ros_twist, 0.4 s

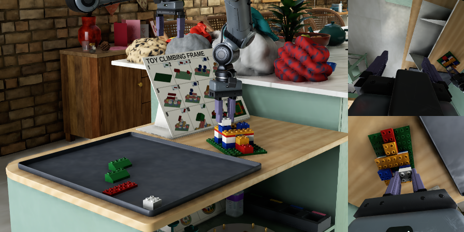R 362 -289 96, -1 0 -100, -88 48 1, 31. L 546 118 326, 0 0 -100, 0 -100 0, 94. Base. Camera -1076 -1389 540, 72 66 -24, 68 -74 0

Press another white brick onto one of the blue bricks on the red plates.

right_twist: {linear: {x: -0.003, y: 0.001, z: -0.024}, angular: {x: 0.00, y: 0.00, z: 0.00}}
right_gripper: {position: 0.021}
left_twist: {linear: {x: 0.000, y: 0.000, z: 0.000}, angular: {x: 0.00, y: 0.00, z: 0.00}}
left_gripper: {position: 0.094}
cmd_vel: {linear: {x: 0.000, y: 0.000}, angular: {z: 0.000}}
